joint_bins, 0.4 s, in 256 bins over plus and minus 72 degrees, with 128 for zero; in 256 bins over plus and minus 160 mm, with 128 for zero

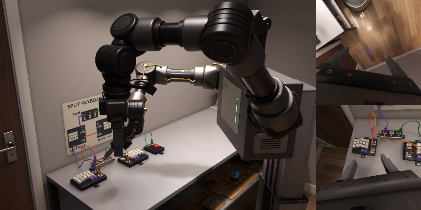R joints 94 18 -119 100 -77 -38 24, 612 -231 175, 57 -29 -77, -46 -89 -1, 70. L joints 143 29 -138 87 -78 45 134, 534 349 494, 0 0 -100, 0 100 0, 110. Torso joints 824. Base. Camera 487 1058 816, -7 -95 -30, -100 7 0

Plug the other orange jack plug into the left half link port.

129 128 128 128 128 129 129 162 128 128 128 128 128 128 128 255 129 128 128 128
